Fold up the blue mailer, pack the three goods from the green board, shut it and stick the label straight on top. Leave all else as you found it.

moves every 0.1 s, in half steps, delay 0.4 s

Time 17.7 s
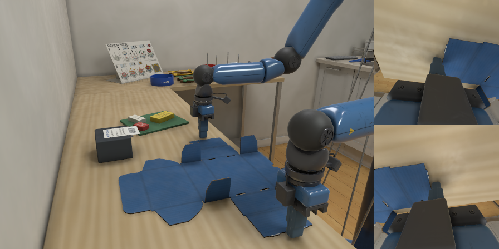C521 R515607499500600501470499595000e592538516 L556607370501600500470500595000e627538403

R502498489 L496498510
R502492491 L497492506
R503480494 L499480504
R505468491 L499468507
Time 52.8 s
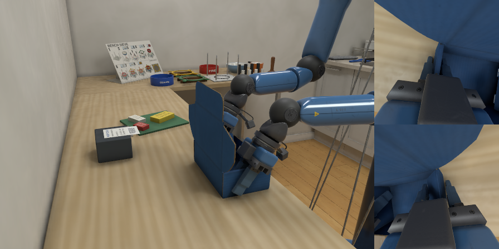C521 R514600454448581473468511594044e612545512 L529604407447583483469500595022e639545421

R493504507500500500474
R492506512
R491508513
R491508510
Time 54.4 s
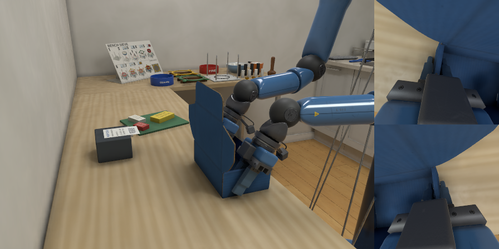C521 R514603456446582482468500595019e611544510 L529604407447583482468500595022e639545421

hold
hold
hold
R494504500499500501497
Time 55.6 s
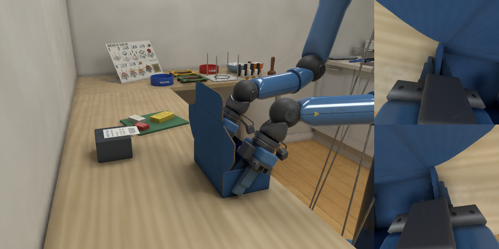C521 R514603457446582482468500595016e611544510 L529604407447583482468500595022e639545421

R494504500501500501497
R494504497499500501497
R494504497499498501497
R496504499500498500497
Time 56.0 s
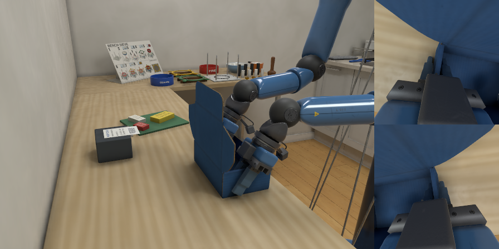C521 R514603457446582482468500595015e611544510 L529604407447583482468500595022e639545421

R496504499500500500497
R496504499500500500497
R496504499500498500497
R496504499500498500497
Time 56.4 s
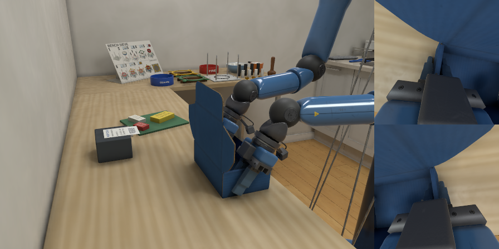C521 R514603457446582482468500595015e611544510 L529604407447583482468500595022e639545421

R496504499500500500497
R494504497500500500497
R494504497499498501497
R494504497499498501497
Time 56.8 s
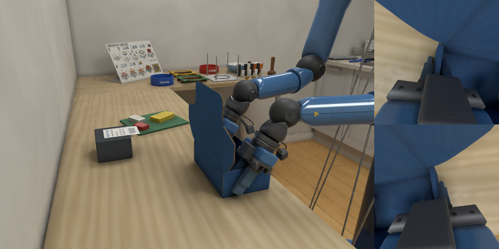C521 R514603457446582482468500595014e611544510 L529604407447583482468500595022e639545421

R496504499501500501497
R496504499501500501497
R496504499500500500497
hold
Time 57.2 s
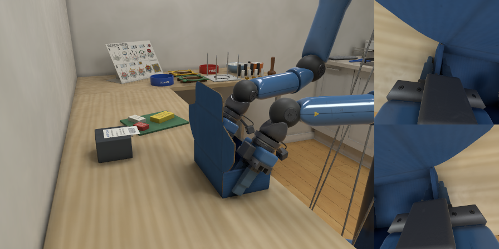C521 R514603457446582482468500595014e611544510 L529604407447583482468500595022e639545421

R494506497500498500497
R493510499500498500497
R493516499500500500497
R490524499500500500497
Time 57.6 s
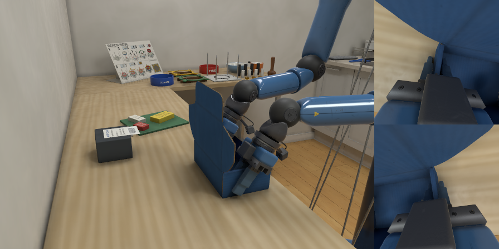C521 R514603457446582482469500595014e611544510 L529604407447583482468500595022e639545421

R489532498500500500497
R490538499
R490540499503500500500
R489542503509500502500
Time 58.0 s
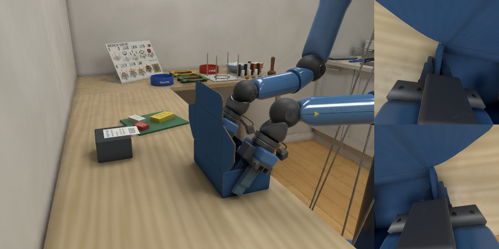C521 R513603457445582482469500595014e611544510 L529604407447583482468500595022e638544421

R489540506513500506500
R486540509522500509500
R486540509522502509500
R486538509515504508500
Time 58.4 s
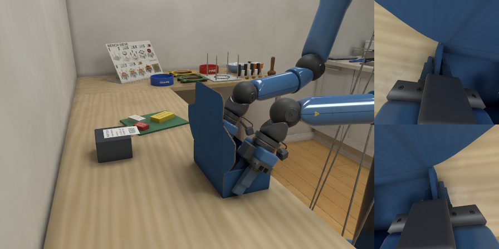C521 R513604457446582484468498595014e610544509 L529604407447583482468500595022e638544421

R488538508510504507497
hold
hold
hold
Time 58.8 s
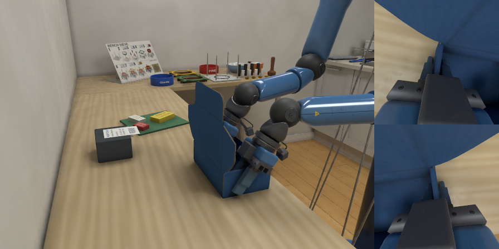C521 R513604457444582489466490594017e609543508 L529604407447583482468500595022e638544421

hold
R489538506506506505540 L497518497500500503508
R489538506506506505540
R489536503506504505540
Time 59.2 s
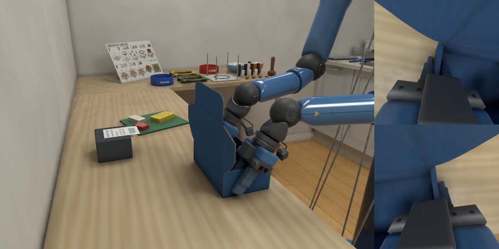C521 R513604457444582490466488593017e609543508 L529604407447583482468500595022e638544421

R489536503503504506540
R490538499500502506536 L497520497
hold
hold
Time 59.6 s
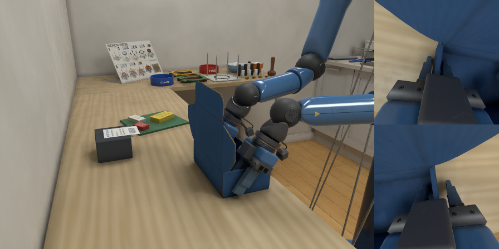C521 R513604458444582493468486594058e609543507 L529604407446583483468500595030e638545421

hold
R498534493496498499500 L497514497
R504516490488498495500 L500504497
R509488490484498494500 L506480500
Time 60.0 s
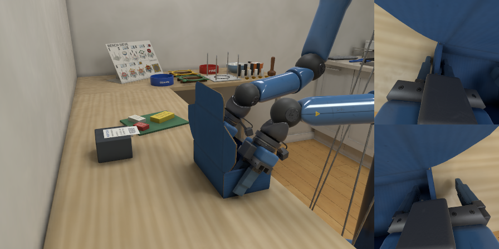C521 R512604459442581494469485594091e609543507 L530604407446583483469499595030e639545421

R514448494483500498500 L513446504
R521414500487500502500 L520416508
R526404507 L526406510
R523420529499500499500 L530410497499506501500
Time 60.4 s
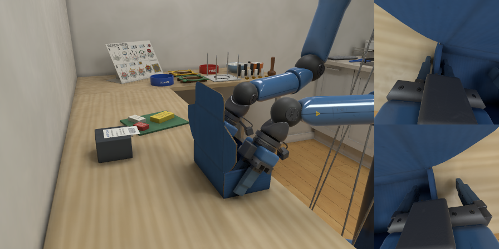C521 R513604458446583488468493594094e610544508 L530604407447583483468500595030e640545421

R512448567502500491500 L534424472500518500500
R500470600505500486500 L536446449500536500500
R491476616506500484500 L537472433500554500500
R484480621506500484500 L538490426500566500500
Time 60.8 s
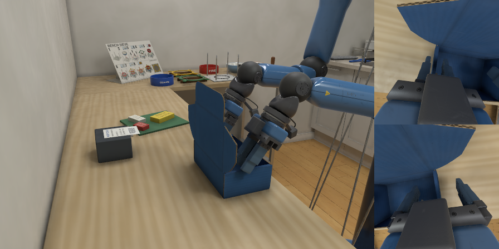C521 R518585460446582482468500595094e616546513 L535583408445582483470500595030e646547421

R471482620506500484500 L542492425500568503500
R459484619506500484500 L539492433500562503500
R450488617506500484500 L530496449499550501500
R446492616506502484500 L518498468499532501500
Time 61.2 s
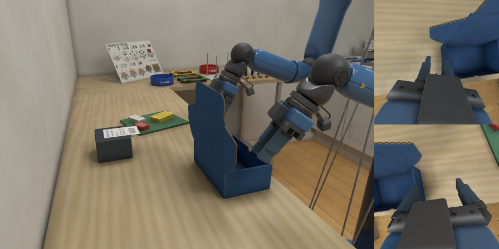C521 R517578484456588485468500595094e616547518 L543575394443582505507499600030e650547417

R444492614506502484500 L509500487500514500500
R446488613506500484500
R448486613506500484500
R447488614506500484500
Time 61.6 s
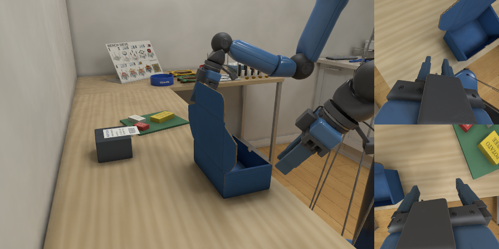C521 R508576506465593488468500595094e607544521 L550574383447581525542500591030e647546411

R447488611508500485500
R452488600506500487500
R462490577504502490500
R477494549503502494500
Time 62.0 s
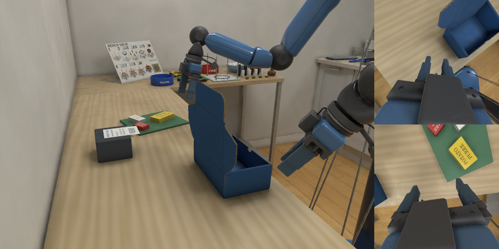C521 R496573532477597492468500595094e589537528 L551574382448581527545499589030e646546409

R491498522
R499498504
hold
hold
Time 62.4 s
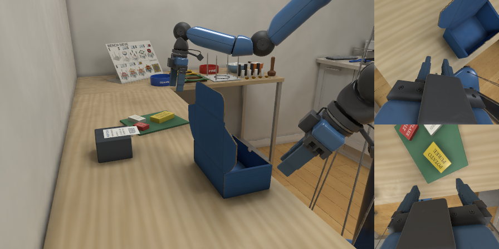C521 R487571551487599495468501595094e574524537 L551574382448581527545499589030e646546409

hold
hold
R503500500 L501500501
hold
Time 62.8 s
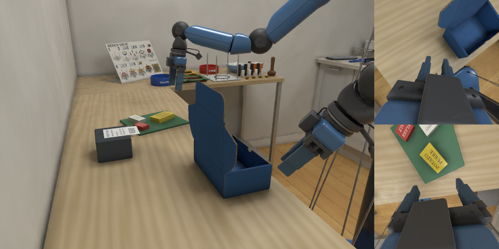C521 R486571553487599496468500595094e572522539 L551574382448581527545499589030e646546409

hold
hold
hold
B500499500
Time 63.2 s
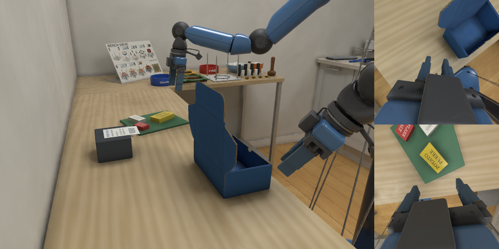C521 R487571553487599496468500595094e572523539 L551574383448581527545499589030e647546409

B503494506
B510484517
B519472529
B525463538
L489502506 B528460542
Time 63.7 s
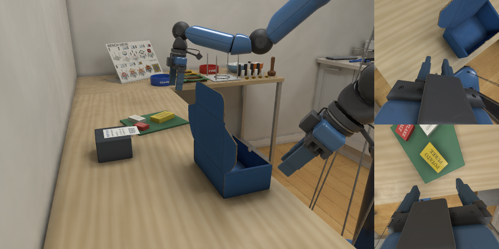C521 R487571553487599496468500595094e572523539 L551574383448581527545499589030e647546409

B528460542
B525464538
R507494495 B519472530
B511484519
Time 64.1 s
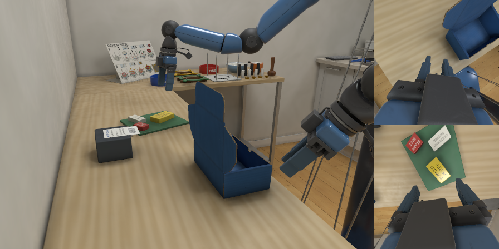C521 R473570546487599495461500592094e558523539 L550573381445581523537499593030e642546416

hold
hold
hold
hold
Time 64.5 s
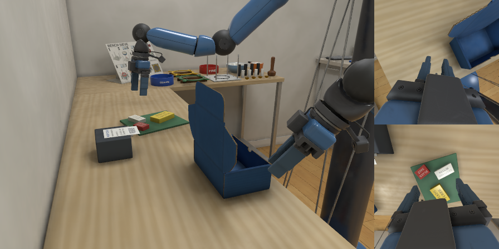C521 R448572535489599493451501587094e536522537 L544574381444581516526500596030e634546425

hold
hold
hold
hold
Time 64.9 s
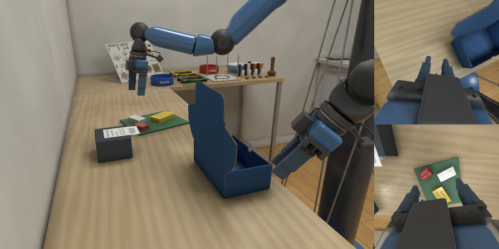C521 R449570533488599493449500586094e535523536 L547574379443581515525499597030e634546425

hold
hold
R517510508496494504481 L523496507500522500500
R531526520492484509500 L539496517499540501500
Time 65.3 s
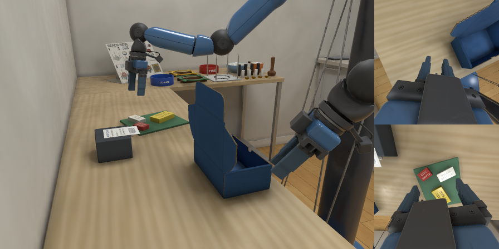C521 R447572533488599493450500586094e534523537 L545574380443581515525499597030e634546425

R550544532488476513500 L529498513499528501500
R565550538484470518500 L510498507500510500500
R573554542482468519500
R571552541482470519500
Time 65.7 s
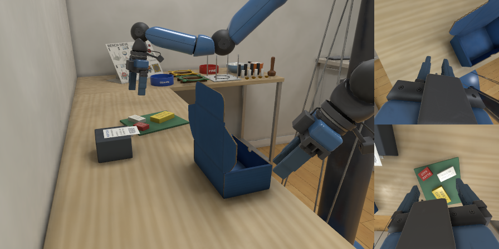C521 R449572533487599492448500585094e536524537 L548573380444581519532499595030e634546425

R558542531487476515500
R541530521491482510500
R519516509495490506500
hold
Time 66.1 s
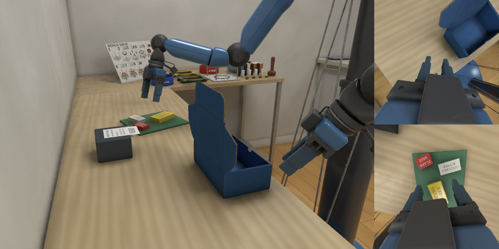C521 R464584542477594475429501570075e558539544 L551573382447581526544500590030e634546424

R500500500
hold
hold
hold
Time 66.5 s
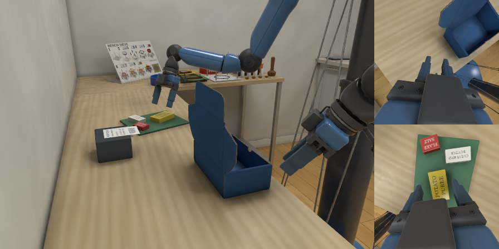C521 R472589546474590466421500562075e564542545 L552573382447581526544500590030e634546424

L501498499
R500498500
hold
hold
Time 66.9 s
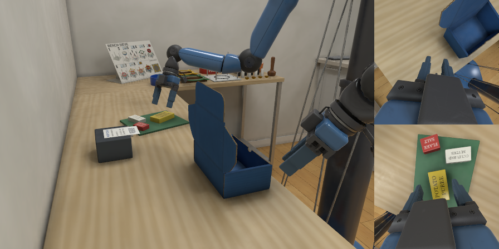C521 R472589546474590466421500562075e564542545 L551573382447581526544500590030e634546424

hold
R496522502
R492544503
R493554502
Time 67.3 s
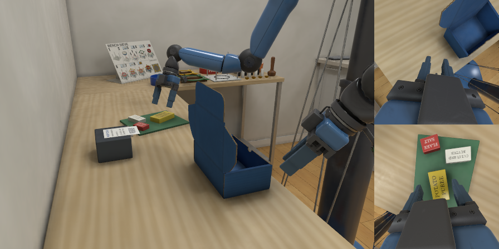C521 R472589546474590466421500562075e564542545 L551573382447581526544500590030e634546424

R497554500 L500500500
R501542499
R503524500
hold
